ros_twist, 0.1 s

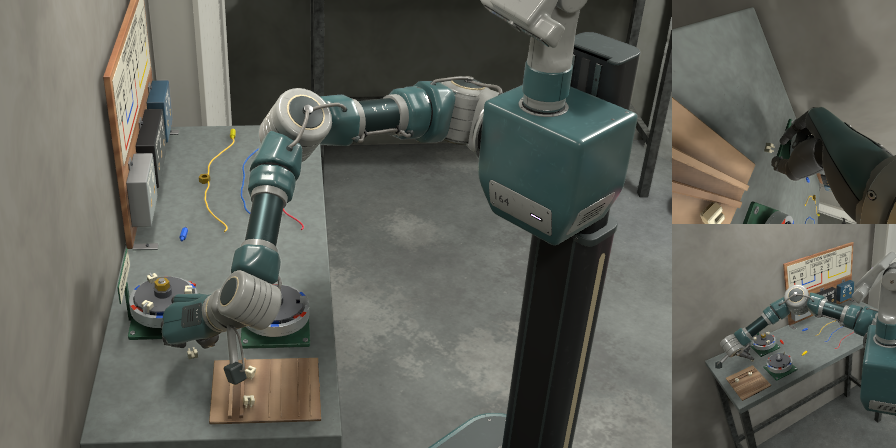R 640 -199 38, -38 -44 -81, 76 -65 0, 12, tips 15 28 125, 15 66 126, 6 44 74, -10 40 66, -21 39 60. Base. Camera 1256 846 1063, -55 -62 -55, -75 66 1

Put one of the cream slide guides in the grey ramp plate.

twist: {linear: {x: 0.006, y: 0.014, z: -0.004}, angular: {x: -0.56, y: 0.36, z: 0.89}}
gripper: {position: 0.013}
thumb: {thumb_x: 0.000, thumb_y: 0.000, thumb_z: 0.000}
index: {index_x: 0.000, index_y: 0.000, index_z: 0.000}
middle: {middle_x: 0.000, middle_y: 0.000, middle_z: 0.000}
ring: {ring_x: 0.000, ring_y: 0.000, ring_z: 0.000}
little: {little_x: 0.000, little_y: 0.000, little_z: 0.000}
cmd_vel: {linear: {x: 0.000, y: 0.000}, angular: {z: 0.00}}
